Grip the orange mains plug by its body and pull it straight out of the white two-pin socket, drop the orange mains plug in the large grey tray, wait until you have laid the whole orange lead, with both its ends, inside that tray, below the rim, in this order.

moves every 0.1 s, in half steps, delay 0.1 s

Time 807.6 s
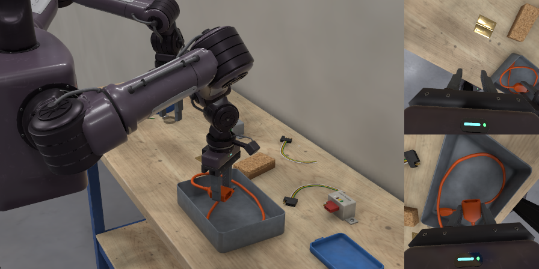C526 R508700563500600500449500414042e505588500 L474672622500600500581500442044e403583634

R516526468e514520485
R509532481e512536493
R503538490e508540501
R499538496 L499498498
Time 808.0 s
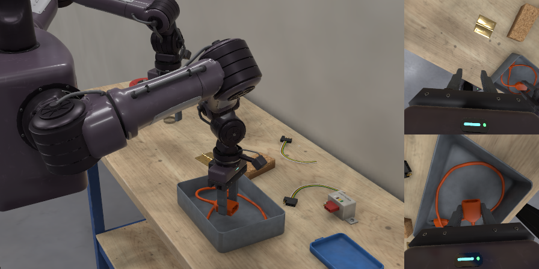C526 R510707559500600500449500414042e508594497 L474672622500600500581500442044e403583634

R499534498
R499520498
hold
R499498496
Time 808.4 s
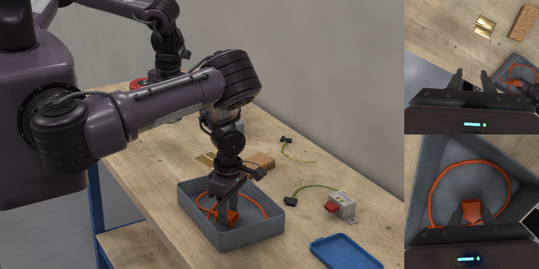C526 R510712559500600500449500414042e508597499 L474672622500600500581500442044e403583634

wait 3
R500498497
L499498496
hold
R500498497
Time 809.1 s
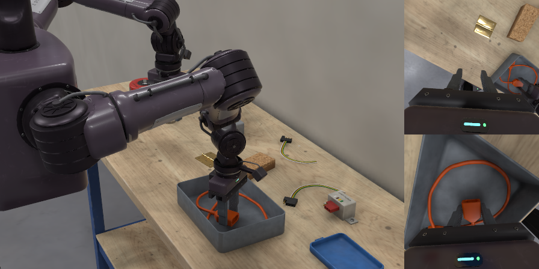C526 R510712559500600500449500414042e508597498 L474672622500600500581500442044e403583634

hold
hold
R498500497500500500514
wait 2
R500498497
hold
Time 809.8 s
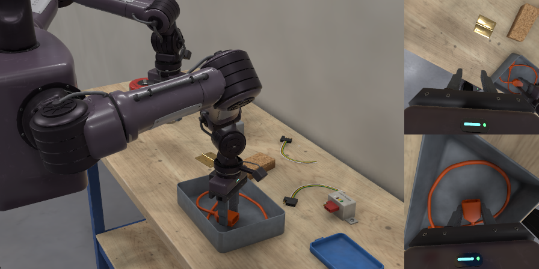C526 R510712559500600500449500414049e508597498 L474672622500600500581500442044e403583634

hold
R498482497
R498456497
R500430497
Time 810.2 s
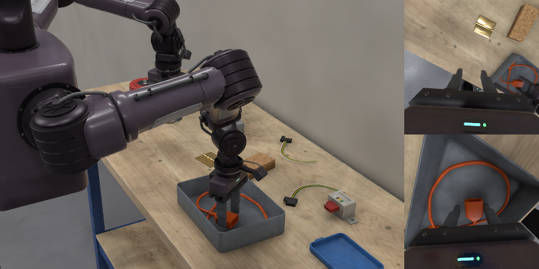C526 R510710559500600500449500414056e508594497 L474672622500600500581500442044e403583634

R499410496
R498400484
R498404467
R500414446
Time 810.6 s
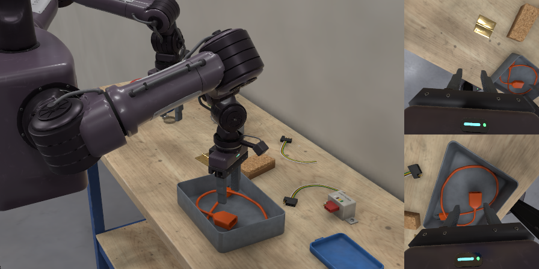C526 R511690557500600500449500414056e508581489 L474672622500600500581500442044e403583634

R500426426
R501434417
R501440417
R499448428
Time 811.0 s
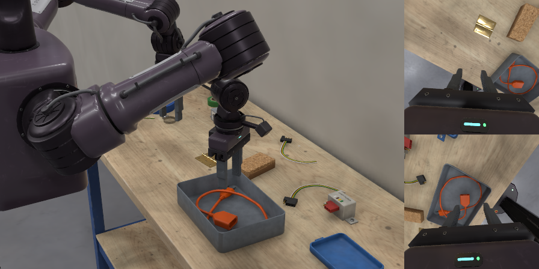C526 R511676543500600500449500414056e508574475 L474672622500600500581500442044e403583634

R498460444
R499476466
R499490486
hold
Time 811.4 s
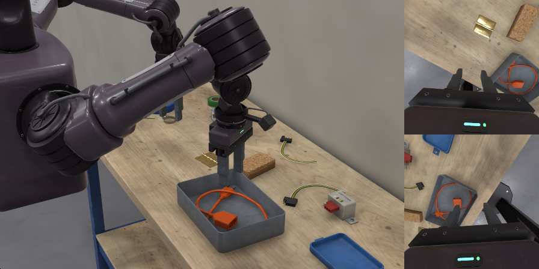C526 R511667531500600500449500414056e507569462 L474672622500600500581500442044e403583634

R499500498
hold
hold
hold
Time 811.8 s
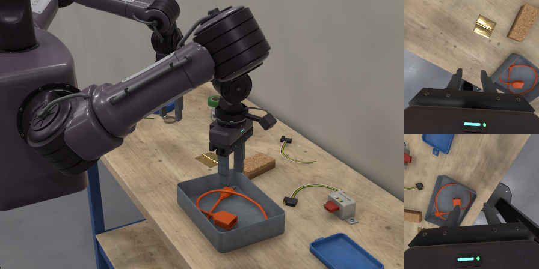C526 R511666531500600500449500414056e507569461 L474672622500600500581500442044e403583634

hold
hold
hold
hold
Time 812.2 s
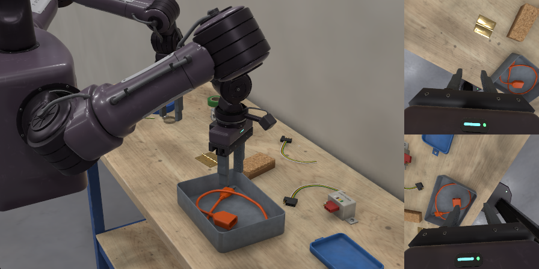C526 R511666531500600500449500414056e507569462 L474672622500600500581500442044e403583634

hold
hold
hold
hold
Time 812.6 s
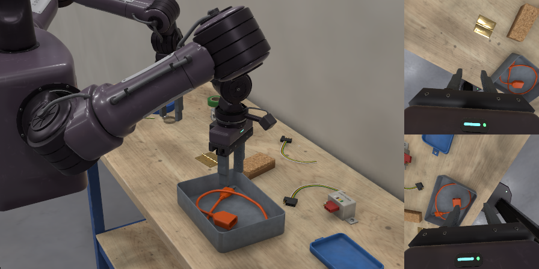C526 R511666531500600500449500414056e507569462 L474672622500600500581500442044e403583634

done
